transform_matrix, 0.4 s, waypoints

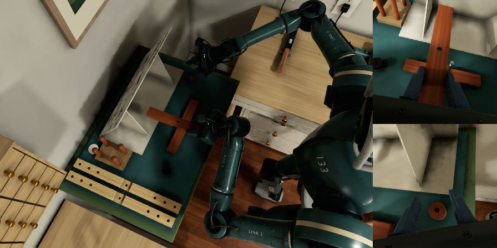R 602 -278 87, 68 19 -71, 27 -96 0, 49. L 497 -13 148, 71 -3 -71, -5 -100 -1, 35. Base. Camera 375 341 1117, 14 -34 -93, -94 -34 -2
right matrix: 0.684 0.267 0.679 0.602 0.188 -0.964 0.190 -0.278 0.705 -0.002 -0.709 0.087; gripper: 0.049
left matrix: 0.706 -0.047 0.707 0.497 -0.038 -0.999 -0.029 -0.013 0.708 -0.007 -0.707 0.148; gripper: 0.035
base: 0.000 0.000 0.000

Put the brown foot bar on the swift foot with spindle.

right matrix: 0.684 0.267 0.678 0.602 0.189 -0.964 0.189 -0.277 0.704 -0.001 -0.710 0.088
left matrix: 0.707 -0.056 0.704 0.495 -0.050 -0.998 -0.030 -0.042 0.705 -0.014 -0.709 0.139; gripper: 0.000
